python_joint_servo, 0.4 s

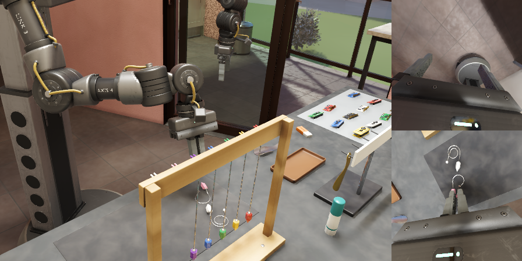R joints 20 10 -10 87 -24 -93 76, 576 -296 94, 25 -21 -94, -71 -71 -3, 6. L joints 61 44 -85 79 -70 -17 121, 507 378 81, 0 0 -100, 0 -100 0, 110. Torso joints 902. Base. Camera 746 -1027 609, -21 84 -49, 96 26 4
right.servo_j([0.357, 0.180, -0.166, 1.514, -0.413, -1.619, 1.323])
right.gripper.move(0.006)
left.servo_j([1.071, 0.773, -1.491, 1.376, -1.225, -0.290, 2.109])
left.gripper.move(0.110)
torso.move(0.902)
base.move(0.000, 0.000, 0.000)

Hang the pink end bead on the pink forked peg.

right.servo_j([0.415, 0.258, -0.334, 1.790, -0.436, -1.773, 1.452])
right.gripper.move(0.000)
left.servo_j([1.071, 0.774, -1.490, 1.378, -1.226, -0.290, 2.110])
